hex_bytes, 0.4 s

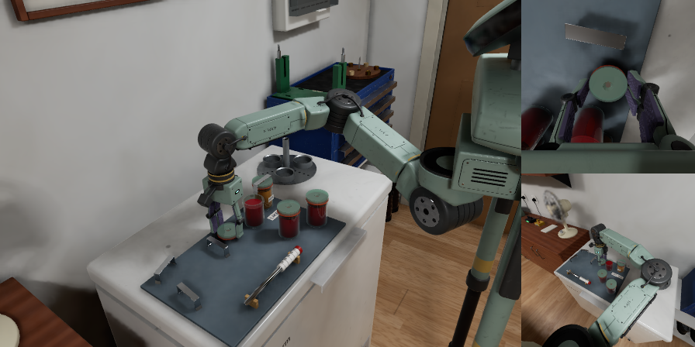R -121 626 824, 0 100 0, -86 0 52, 58. Base. Camera 659, -3 50 87, 100 6 0

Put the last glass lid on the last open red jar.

8008007967FF7FF81E91A800800800
